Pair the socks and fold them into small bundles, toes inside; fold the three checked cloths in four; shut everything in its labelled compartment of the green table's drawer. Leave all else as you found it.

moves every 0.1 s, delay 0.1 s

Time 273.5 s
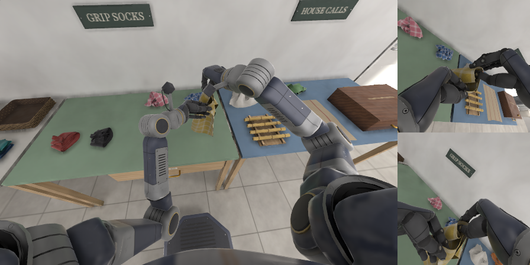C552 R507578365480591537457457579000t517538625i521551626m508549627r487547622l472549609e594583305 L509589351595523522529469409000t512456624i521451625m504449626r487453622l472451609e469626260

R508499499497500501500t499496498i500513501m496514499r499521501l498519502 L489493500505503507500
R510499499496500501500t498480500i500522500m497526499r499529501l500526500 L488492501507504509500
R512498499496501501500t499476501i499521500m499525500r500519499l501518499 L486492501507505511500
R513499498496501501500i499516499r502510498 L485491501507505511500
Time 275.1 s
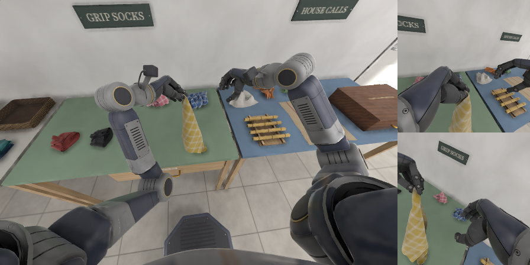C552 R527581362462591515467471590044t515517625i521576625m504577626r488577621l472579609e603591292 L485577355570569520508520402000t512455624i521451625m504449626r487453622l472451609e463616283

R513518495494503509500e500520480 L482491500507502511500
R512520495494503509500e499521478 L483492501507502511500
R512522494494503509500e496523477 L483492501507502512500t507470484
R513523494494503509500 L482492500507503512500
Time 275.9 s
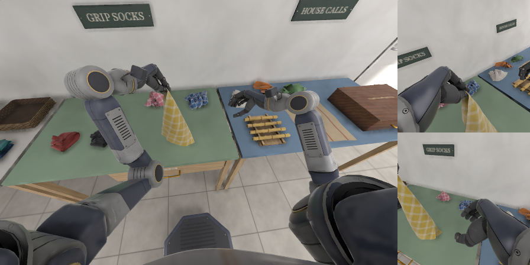C552 R538599358438578505483480597044t515517625i521576625m504577626r488577621l472579609e598611272 L469571357544584532490540409000t512455624i521451625m504449626r487453622l472451609e454610292

R503507497 L495497499502501503500
R501501498499500500500 L498499499501500501500
hold
R499499499
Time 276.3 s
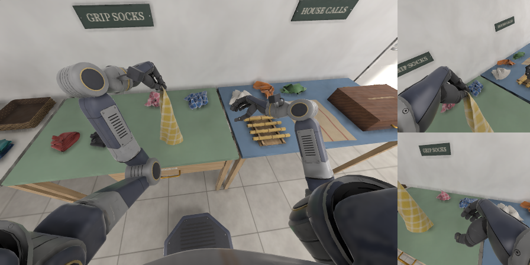C552 R540603357434575504486483597044t515517625i521576625m504577626r488577621l472579609e596615268 L467570358540585534486542410000t512455624i521451625m504449626r487453622l472451609e453609293

hold
hold
L499499498
L499499497
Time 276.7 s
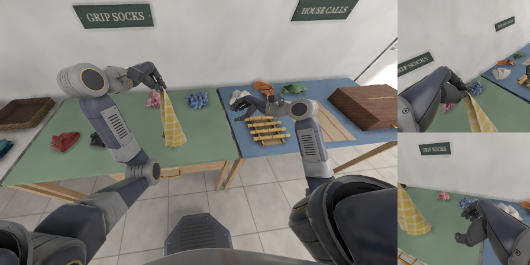C552 R540603357434575504486483598044t515517625i521576625m504577626r488577621l472579609e596614268 L467570358540585534486542410000t512455624i521451625m504449626r487453622l472451609e453610293

hold
hold
hold
hold
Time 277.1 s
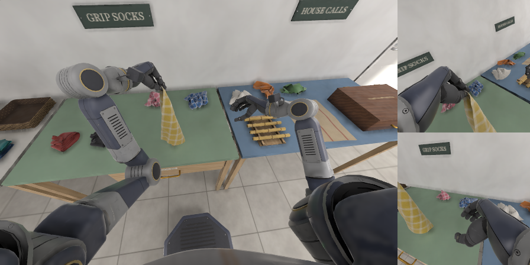C552 R540603357434575504486483598044t515517625i521576625m504577626r488577621l472579609e596614268 L466570357540585534487542410000t512455624i521451625m504449626r487453622l472451609e453610293

hold
hold
hold
hold
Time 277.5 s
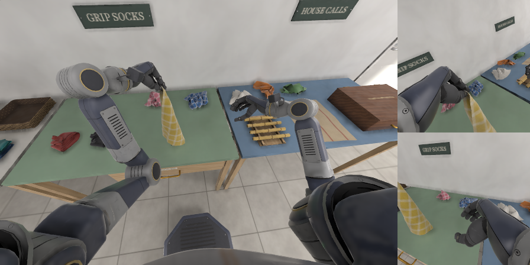C552 R540603357435575504486483598044t515517625i521576625m504577626r488577621l472579609e596614268 L466570357540585534486542410000t512455624i521451625m504449626r487453622l472451609e453610293

hold
hold
hold
hold
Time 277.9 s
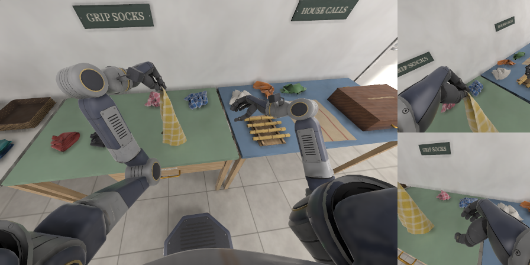C552 R540603357434575504486483598044t515517625i521576625m504577626r488577621l472579609e596614268 L466570357540585534486542410000t512455624i521451625m504449626r487453622l472451609e453610293

hold
hold
hold
hold
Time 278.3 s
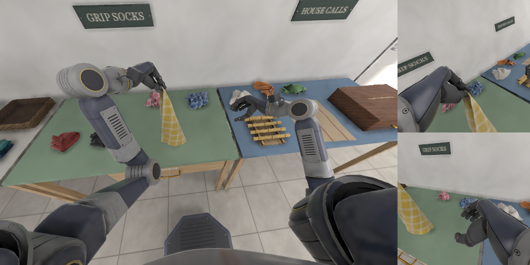C552 R540603357434575504486483598044t515517625i521576625m504577626r488577621l472579609e596614268 L466570357540585534486542410000t512455624i521451625m504449626r487453622l472451609e453610293

hold
hold
hold
hold
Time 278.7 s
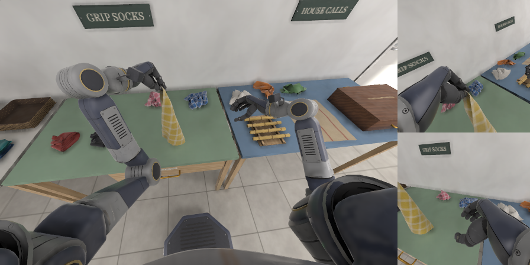C552 R540603357434575504486483598044t515517625i521576625m504577626r488577621l472579609e596614268 L466570357540585534486542410000t512455624i521451625m504449626r487453622l472451609e453610293

hold
hold
hold
hold
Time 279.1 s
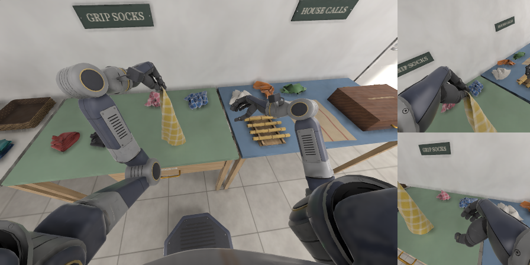C552 R540603357434575504486483598044t515517625i521576625m504577626r488577621l472579609e596614268 L466570357540585534486542410000t512455624i521451625m504449626r487453622l472451609e453610293

hold
hold
hold
hold
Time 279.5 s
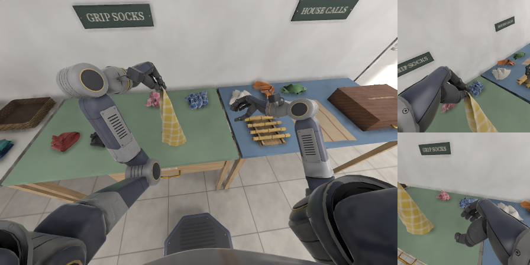C552 R540603357434575504486483598044t515517625i521576625m504577626r488577621l472579609e596614268 L466570357540585534486542410000t512455624i521451625m504449626r487453622l472451609e453610293

hold
hold
hold
hold
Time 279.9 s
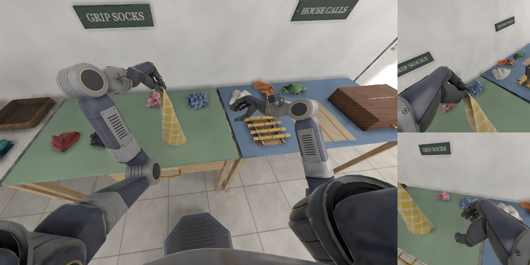C552 R540603357434575504486483598044t515517625i521576625m504577626r488577621l472579609e596614268 L466570357540585534486542410000t512455624i521451625m504449626r487453622l472451609e453610293

hold
hold
hold
hold
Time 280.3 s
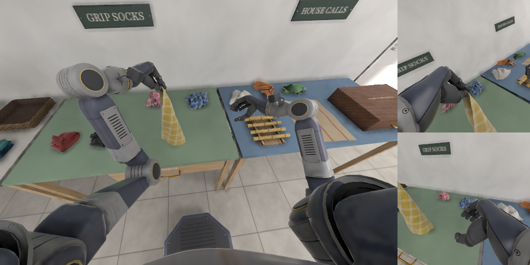C552 R540603357434575504486483598044t515517625i521576625m504577626r488577621l472579609e596614268 L466570357540585534486542410000t512455624i521451625m504449626r487453622l472451609e453610293

hold
hold
hold
hold
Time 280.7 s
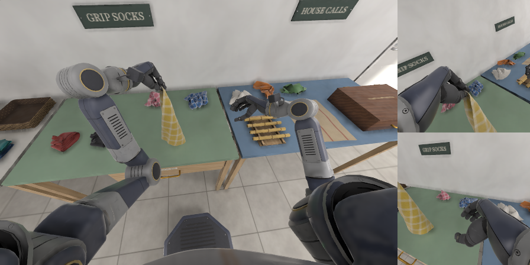C552 R540603357434575504486483598044t515517625i521576625m504577626r488577621l472579609e596614268 L466570357540585534486542410000t512455624i521451625m504449626r487453622l472451609e453610293

hold
hold
hold
hold
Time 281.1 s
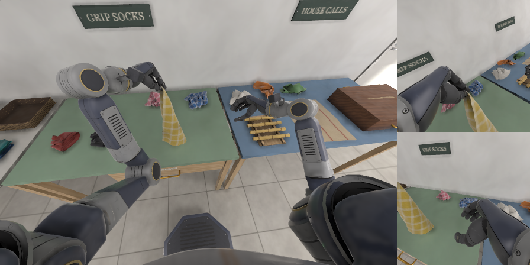C552 R540603357434575504486483598044t515517625i521576625m504577626r488577621l472579609e596614268 L466570357540585534486542410000t512455624i521451625m504449626r487453622l472451609e453610293

hold
hold
hold
hold
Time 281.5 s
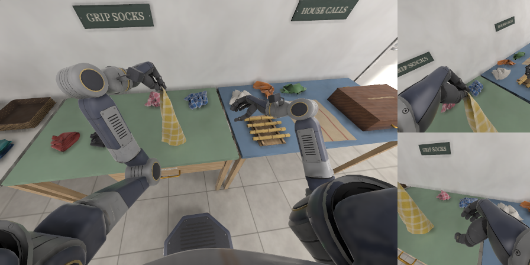C552 R540603357434575504486483598044t515517625i521576625m504577626r488577621l472579609e596614268 L466570357540585534486542410000t512455624i521451625m504449626r487453622l472451609e453610293

hold
hold
hold
hold
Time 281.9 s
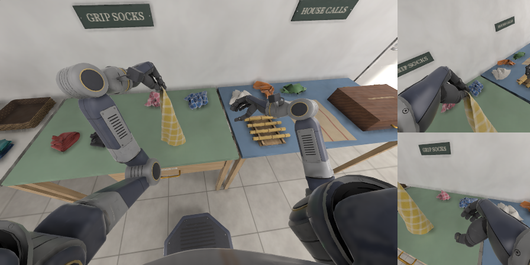C552 R540603357434575504486483598044t515517625i521576625m504577626r488577621l472579609e596614268 L466570357540585534486542410000t512455624i521451625m504449626r487453622l472451609e453610293

hold
hold
hold
hold
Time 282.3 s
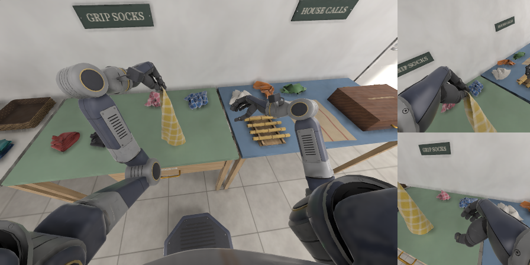C552 R540603357434575504486483598044t515517625i521576625m504577626r488577621l472579609e596614268 L466570357540585534486542410000t512455624i521451625m504449626r487453622l472451609e453610293

hold
hold
hold
hold
